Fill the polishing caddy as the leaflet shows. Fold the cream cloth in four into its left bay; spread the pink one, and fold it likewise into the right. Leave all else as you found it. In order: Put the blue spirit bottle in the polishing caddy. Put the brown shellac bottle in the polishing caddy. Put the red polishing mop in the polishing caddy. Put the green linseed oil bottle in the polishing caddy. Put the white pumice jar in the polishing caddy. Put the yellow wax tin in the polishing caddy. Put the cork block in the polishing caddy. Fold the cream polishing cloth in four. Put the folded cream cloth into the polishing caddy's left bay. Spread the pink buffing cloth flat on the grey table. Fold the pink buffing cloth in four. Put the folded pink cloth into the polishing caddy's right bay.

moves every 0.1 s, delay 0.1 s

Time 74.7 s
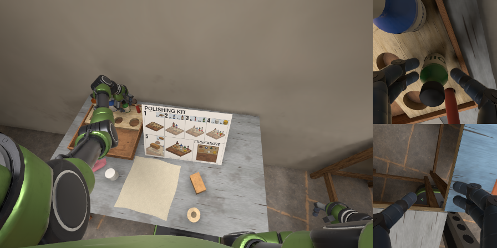C558 R624680250510598485511484402053t500464646i512534646m488534646e540654231 L407703405497600497563504577045t500532646i512470646m488469647e424627313

L501459495
L500449489t500504500i500495501m500496500
L500460469500501499500t500512500i500488501m500488500
L499479448500503499500m500489500
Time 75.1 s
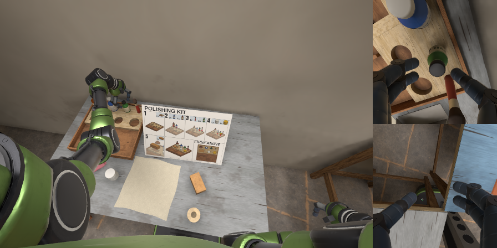C558 R624680250510598485511484402053t500464646i512534646m488534646e540654231 L407689403497600498563504577049t500533646i512467647m488468647e425631310

L499496433500503499500t500508500i500492500
L499502428500504499500
L499504427500504499500
L499505428
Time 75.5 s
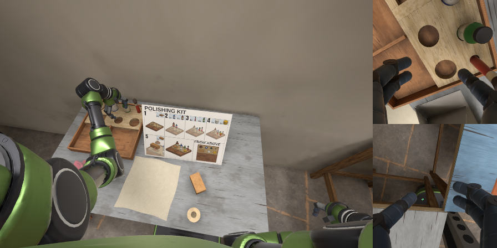C558 R624680250510598485511484402053t500464646i512534646m488534646e540654231 L406687381498600499566502575068t500543646i512458647m488458647e429643293

L499505428499503499500
L499505428499504499500
L499505427500504499500
L499505427500504499500
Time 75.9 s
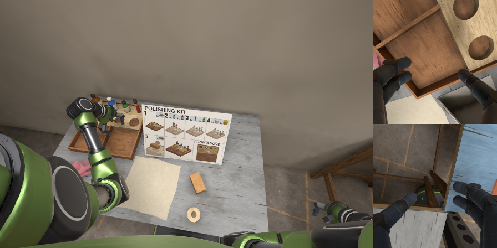C558 R624680250510598485511484402053t500464646i512534646m488534646e540654231 L406688356499600499569502572069t500543646i512458647m488458647e434651273

L499505427500503499500
L499505428499503499500
L499505428499504499500
L499505429500504499500
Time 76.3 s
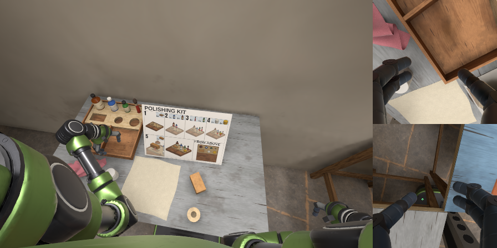C558 R624680250510598485511484402053t500464646i512534646m488534646e540654232 L405690331500600500572500569069t500543646i512458647m488458647e443655255

L499508432500504499500
L500511439
L500517456499502500500
L500521475
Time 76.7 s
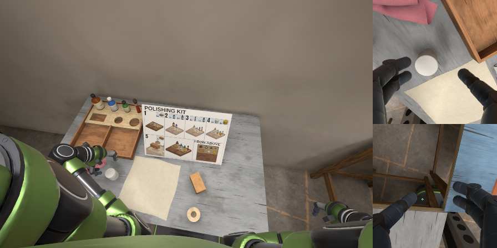C558 R624680250510598485511484402053t500464646i512534646m488534646e540654232 L405693309501600501575499566069t500543646i512458647m488458647e455654243

L500518489
hold
hold
hold
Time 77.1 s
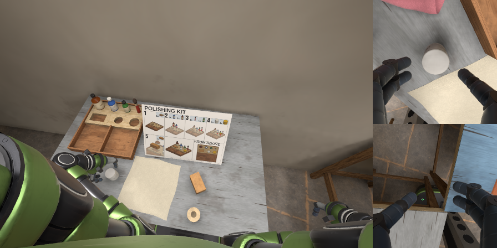C558 R624680250510598485511484402053t500464646i512534646m488534646e540654232 L405698304500600500576500566069t500543646i512458647m488458647e459653241

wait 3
L499500500
L499500501
hold
L500500500
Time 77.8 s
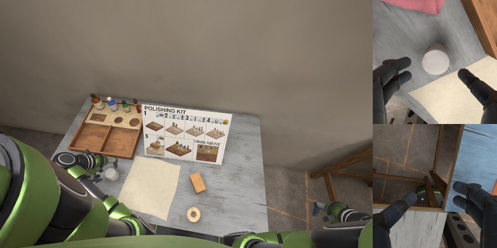C558 R624680250510598485511484402053t500464646i512534646m488534646e540654232 L405698304500600500576500566069t500543646i512458647m488458647e459653241

hold
hold
L500511500
L500521501501500500500
L500526501
